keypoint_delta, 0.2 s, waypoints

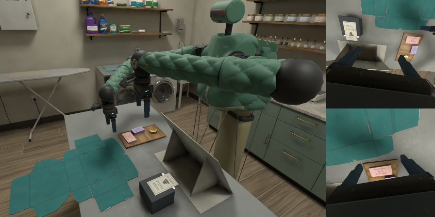R -299 597 960, 3 100 -5, -54 6 84, 106. L -81 364 738, -1 100 2, -40 -3 92, 105. Base. Camera 715, 1 44 90, 100 -3 0

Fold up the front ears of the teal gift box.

R497509499 L490555491493499499503500504 B500500500
